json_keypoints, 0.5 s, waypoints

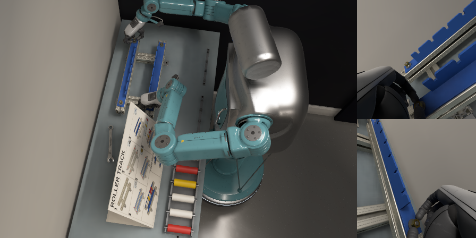R 523 -380 859, -1 -1 -100, 86 51 -1, 9, tips 18 30 106, 18 63 108, 6 44 68. L 426 -33 861, 0 0 -100, -100 -3 0, 1, tips 18 -34 106, 19 -58 107, 7 -43 68. Base. Camera 338 710 2365, -2 -42 -91, -100 -4 4
{"right": {"points": [524.6, -378.9, 979.3, 511.1, -387.1, 859.5, 535.7, -372.5, 859.1], "thumb": [17.9, 30.0, 106.0], "index": [17.7, 63.1, 108.0], "middle": [6.4, 44.1, 67.5]}, "left": {"points": [425.9, -33.7, 981.2, 415.6, -33.6, 861.2, 436.9, -33.1, 861.3], "thumb": [17.8, -34.1, 106.4], "index": [19.0, -57.7, 107.5], "middle": [6.7, -43.2, 68.4]}, "base": [0.0, 0.0, 0.000]}

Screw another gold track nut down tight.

{"right": {"points": [525.1, -376.8, 981.5, 522.3, -390.4, 861.5, 528.2, -363.0, 861.6], "thumb": [17.8, 29.7, 106.0], "index": [17.3, 63.2, 107.9], "middle": [6.5, 43.8, 73.8]}, "left": {"points": [428.5, -35.5, 981.7, 421.8, -28.0, 861.7, 435.4, -42.7, 861.7], "thumb": [18.8, -43.5, 101.4], "index": [20.4, -49.8, 103.4], "middle": [6.7, -43.2, 64.1]}, "base": [-0.1, 0.1, 0.000]}
